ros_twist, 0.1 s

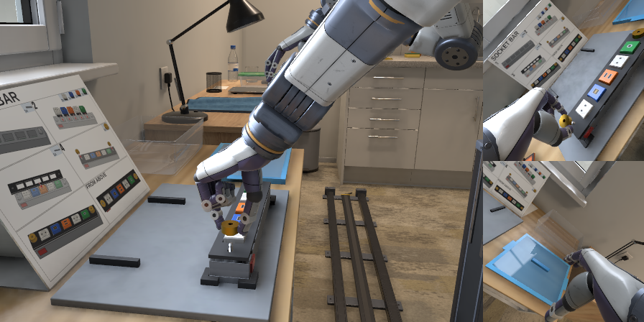R 309 -410 236, 0 0 -100, 100 0 0, 96, tips 15 -12 123, 21 106 124, 4 106 125, -13 107 122, -28 104 102. L 370 237 99, 0 1 -100, -93 36 0, 11, tips 15 -28 124, 16 -63 125, 6 -45 63, -10 -43 56, -22 -42 51. Base. Camera 275 823 368, 13 -95 -28, -99 -14 0

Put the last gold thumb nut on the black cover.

right_twist: {linear: {x: 0.000, y: 0.000, z: 0.000}, angular: {x: 0.00, y: 0.00, z: 0.00}}
right_gripper: {position: 0.096}
right_thumb: {thumb_x: 0.000, thumb_y: 0.000, thumb_z: 0.000}
right_index: {index_x: 0.000, index_y: 0.000, index_z: 0.000}
right_middle: {middle_x: 0.000, middle_y: 0.000, middle_z: 0.000}
right_ring: {ring_x: 0.000, ring_y: 0.000, ring_z: 0.000}
right_little: {little_x: 0.000, little_y: 0.000, little_z: 0.000}
left_twist: {linear: {x: -0.002, y: -0.014, z: -0.025}, angular: {x: 0.00, y: 0.00, z: 0.00}}
left_gripper: {position: 0.000}
left_thumb: {thumb_x: 0.000, thumb_y: 0.000, thumb_z: 0.000}
left_index: {index_x: 0.000, index_y: 0.000, index_z: 0.000}
left_middle: {middle_x: 0.000, middle_y: 0.000, middle_z: 0.000}
left_ring: {ring_x: 0.000, ring_y: 0.000, ring_z: 0.000}
left_little: {little_x: 0.000, little_y: 0.000, little_z: 0.000}
cmd_vel: {linear: {x: 0.000, y: 0.000}, angular: {z: 0.00}}
